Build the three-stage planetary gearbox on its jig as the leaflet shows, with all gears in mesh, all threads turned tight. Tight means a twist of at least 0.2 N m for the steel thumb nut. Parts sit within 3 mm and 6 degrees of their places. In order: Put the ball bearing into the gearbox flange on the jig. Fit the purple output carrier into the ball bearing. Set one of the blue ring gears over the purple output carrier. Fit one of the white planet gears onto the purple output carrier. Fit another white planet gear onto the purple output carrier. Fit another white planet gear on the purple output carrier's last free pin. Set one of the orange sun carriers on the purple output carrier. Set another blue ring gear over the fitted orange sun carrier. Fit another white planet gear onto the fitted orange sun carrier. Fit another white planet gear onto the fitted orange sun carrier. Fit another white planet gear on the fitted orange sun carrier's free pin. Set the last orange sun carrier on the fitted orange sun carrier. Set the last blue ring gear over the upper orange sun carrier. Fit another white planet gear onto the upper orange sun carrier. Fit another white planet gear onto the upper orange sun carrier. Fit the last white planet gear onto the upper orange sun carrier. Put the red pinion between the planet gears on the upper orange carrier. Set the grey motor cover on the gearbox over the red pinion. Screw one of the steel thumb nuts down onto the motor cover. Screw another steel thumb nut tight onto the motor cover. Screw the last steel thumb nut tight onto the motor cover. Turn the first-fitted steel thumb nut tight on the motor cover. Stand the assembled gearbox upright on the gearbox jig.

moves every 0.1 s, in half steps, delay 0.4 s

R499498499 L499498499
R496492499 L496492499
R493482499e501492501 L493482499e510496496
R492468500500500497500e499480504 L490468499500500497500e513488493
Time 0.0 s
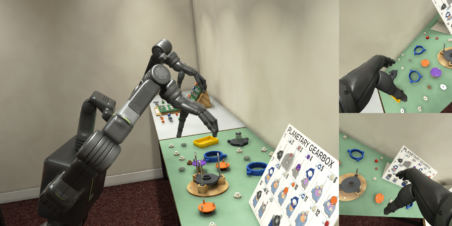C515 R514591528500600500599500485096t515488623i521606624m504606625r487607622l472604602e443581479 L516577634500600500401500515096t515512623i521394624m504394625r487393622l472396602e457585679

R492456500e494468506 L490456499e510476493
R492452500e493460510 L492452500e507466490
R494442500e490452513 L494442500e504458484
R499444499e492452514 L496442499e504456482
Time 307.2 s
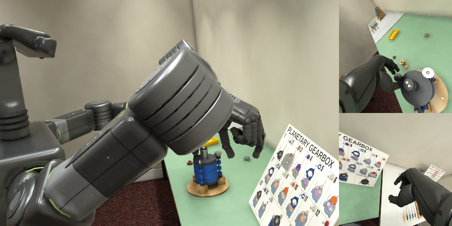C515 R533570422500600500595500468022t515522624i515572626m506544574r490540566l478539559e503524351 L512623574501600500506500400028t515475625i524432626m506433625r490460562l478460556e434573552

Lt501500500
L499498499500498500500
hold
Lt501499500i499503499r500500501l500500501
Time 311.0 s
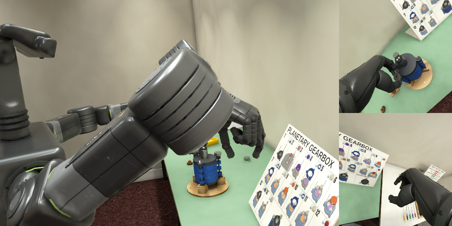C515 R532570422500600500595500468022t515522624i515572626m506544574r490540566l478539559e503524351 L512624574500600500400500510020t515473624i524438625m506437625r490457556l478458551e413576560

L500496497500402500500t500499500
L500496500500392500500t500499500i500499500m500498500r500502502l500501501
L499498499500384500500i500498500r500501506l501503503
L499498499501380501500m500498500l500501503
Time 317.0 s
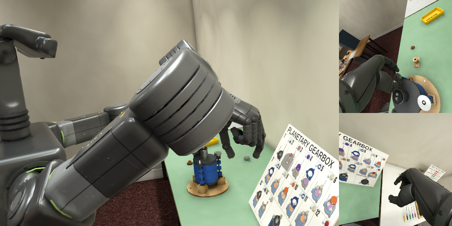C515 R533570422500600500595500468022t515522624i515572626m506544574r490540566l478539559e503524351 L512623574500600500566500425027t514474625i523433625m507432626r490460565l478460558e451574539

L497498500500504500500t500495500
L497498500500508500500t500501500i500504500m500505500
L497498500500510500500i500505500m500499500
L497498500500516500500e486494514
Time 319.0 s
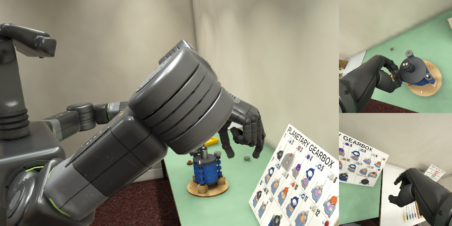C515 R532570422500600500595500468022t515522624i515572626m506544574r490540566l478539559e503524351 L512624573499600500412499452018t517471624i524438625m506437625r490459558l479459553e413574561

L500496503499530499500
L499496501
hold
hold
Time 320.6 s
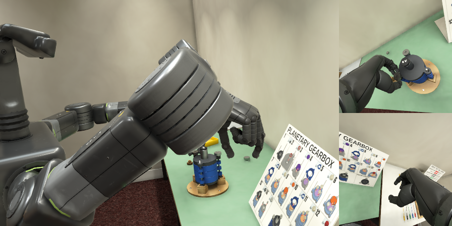C515 R532570422500600500595500468022t515522624i515572626m506544574r490540566l478539559e503524351 L512624574499600500412499453026t515475624i523435626m506434626r490458556l478459551e411573561

L499498499501386501500l500500501e597498454
L499498499500386503500r500500501l501500501
L499498499500388503500r500500501l501500501
L497498497499400501500
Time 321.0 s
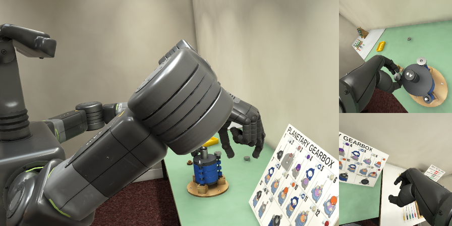C515 R532570422500600500595500468022t515522624i515572626m506544574r490540566l478539559e503524351 L512624574501600500467500406026t515475624i523434626m506433626r490458557l478459552e422573558

L496498496500418500500l500500501
L496498496500450500500
L497500497
hold
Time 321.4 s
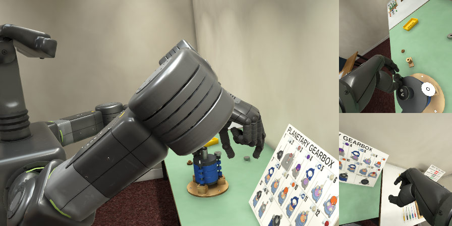C515 R533570422500600500595500468022t515522624i515572626m506544574r490540566l478539559e503524351 L512624574500600500542500409027t515475624i523433626m506433626r490459559l478459553e442574547

hold
hold
Lt501500499
L500500500
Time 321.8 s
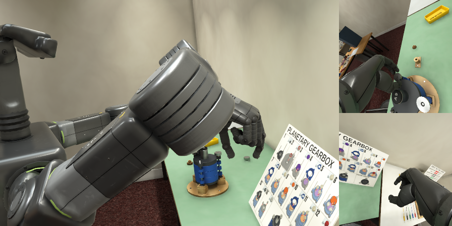C515 R532570422500600500595500468022t515522624i515572626m506544574r490540566l478539559e503524351 L512624574500600500567500426026t515474624i523433626m506433626r490459559l478459554e452574538

hold
hold
Lt502500500
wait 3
Lt500502501i501505500m501506500r500501507l501502506
L500498497
Li500506500m500506500
Lt501492498i499503499m500503498
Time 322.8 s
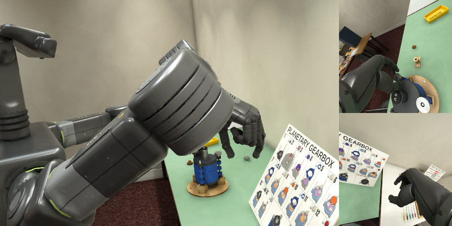C515 R532570422500600500595500468022t515522624i515572626m506544574r490540566l478539559e503524351 L512624574500600500567500426026t515474624i523433626m506433626r490459559l478459554e452575538

Lt502476492i498509496m499510494r500500498l500499498
Lt504463485i498516493m499516491r500500497l501500497
Lt503471489i498513495m499514493l501500497
Lt502474491r500500497l501500497
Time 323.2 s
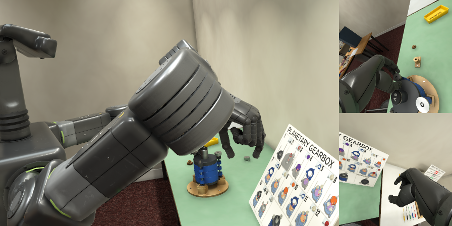C515 R532570422500600500595500468022t515522624i515572626m506544574r490540566l478539559e503524351 L512624574500600500567500426022t515475625i524438626m506437626r490460566l479461559e452575538

Lm500515494r500500497
Lt502475491m500514494l500500498
Lt502475491r499500497l500500498
hold
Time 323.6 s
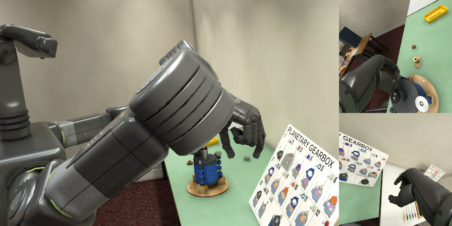C515 R533570422500600500595500468022t515522624i515572626m506544574r490540566l478539559e503524351 L513624574500600500567500426017t516470623i524439625m506437625r491460563l479461557e452575537

Lt502476492i499511496m499513494r500499497l500499498
L497494497t502477492r500499498
hold
Lr500499499l500499499
Lt501478492
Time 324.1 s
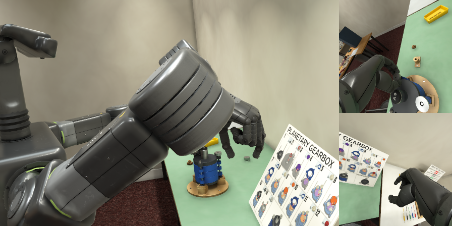C515 R533570422500600500595500468022t515522624i515572626m506544574r490540566l478539559e503524351 L512624574500600500567500426018t515471624i523439625m506437625r490460559l479461554e452575537

hold
Li498510497m500512495r499499499l500499499
L497494500500506500500
L497496500500520500500
L497496500500532500500e469494529
L497496500500540500500t501479493r500499499
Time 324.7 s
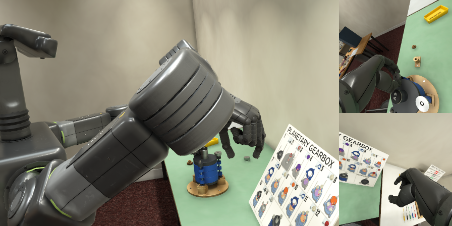C515 R533570422500600500595500468022t515522624i515572626m506544574r490540566l478539559e503524351 L512624574500600500567500426018t515471624i524439625m506437625r490459557l478459551e452575538

L497494497500534500500t501480493
L497494497500518500500t501477492i498511496m499513494
L499496499t501474490i497513495m499514493
Lt501471489i497514495m499515493
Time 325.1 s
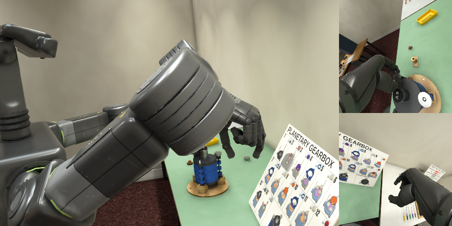C515 R533570422500600500595500468022t515522624i515572626m506544574r490540566l478539559e503524351 L512624574500600500555500416018t516471624i524439625m507437625r490458556l478458551e449574541

Lt500478493i498511496m499512495
Lt500480494i499510497m499511496
hold
L499494499501504499500
L499494499501516499500t500481494i498509497m500511495
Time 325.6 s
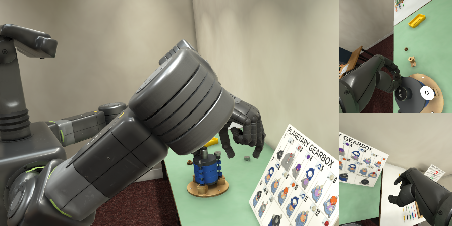C515 R533570422500600500595500468022t515522624i515572626m506544574r490540566l478539559e503524351 L512624574499600500545500410017t516471624i524439625m506438625r490457556l478458551e445574545

L499496499500532500500t499483494i498508497m500510495
L497496500500550500500
L497496500500558500500t499481493i498509496m500511495
L496496499500540500500m500510496
L497496497500518500500t500475491i498511496m500512494
